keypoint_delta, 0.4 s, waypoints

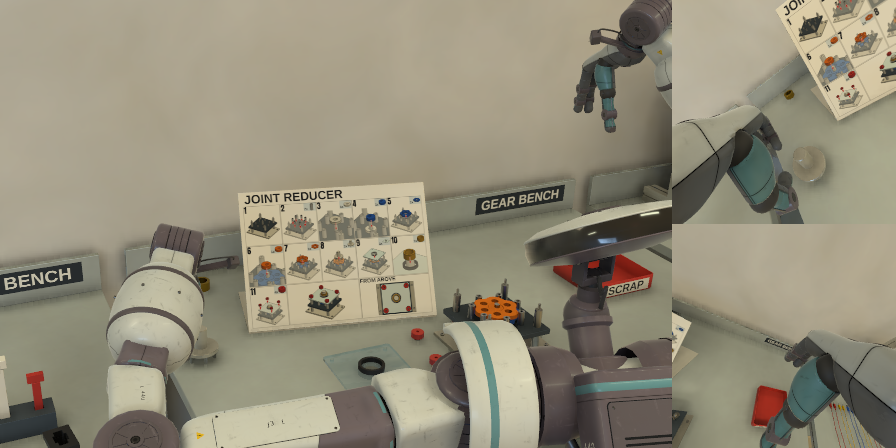R 550 501 1776, 0 100 0, -14 0 99, 119, tips 21 -13 152, 30 130 154, 6 130 155. L -279 872 1522, -1 100 2, 29 2 -96, 25, tips 24 -27 133, 25 -90 135, 9 -54 93. Base. Camera 959, 1 39 92, 100 -2 0

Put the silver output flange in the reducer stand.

R500500500m500500500 L520523516498500505500500497t500499500i500501500m500500500 B500500500
